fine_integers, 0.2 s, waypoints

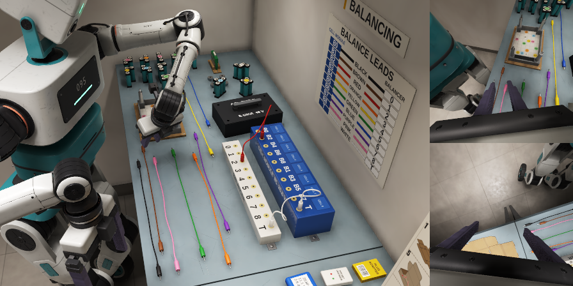R 380 -400 193, 9 0 -100, 0 100 0, 128. L 266 135 108, -41 35 -84, 64 77 1, 34. Base. Camera 730 -879 982, -19 75 -63, 97 25 0
37965,-40003,19303,52,30509,-56,12800,26587,13454,10770,-8722,-24463,-2721,3449,0,0,0

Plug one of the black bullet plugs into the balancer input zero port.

37974,-39988,19281,51,30505,-30,12800,23222,12097,8547,-9818,-22346,-3875,3449,0,3,0
